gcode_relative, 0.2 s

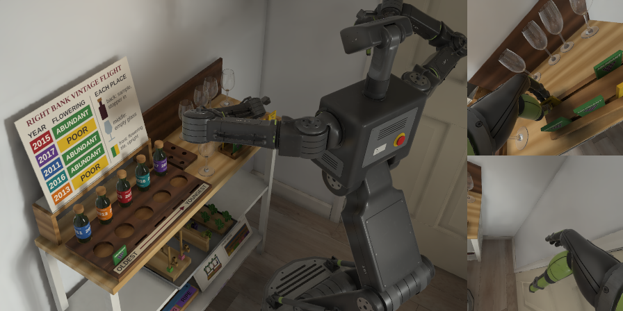R 365 -332 331, 0 0 -100, 96 -27 0, 96, tips 15 -12 123, 21 106 124, 4 106 125, -13 107 122, -28 104 102. L 466 184 54, 6 3 -100, -96 -27 -7, 1, tips 15 -38 124, 24 -54 125, 6 -54 125, -10 -40 61, -21 -40 55. Base. Camera -748 1101 1256, 60 -47 -65, -59 -81 4

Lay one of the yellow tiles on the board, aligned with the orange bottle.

T2 G91 G1 X0.2 Y0.5 Z4.9 A0.0 B0.0 C0.0 S0.0
T2 M100 (ring) 0.1 0.1 -1.3
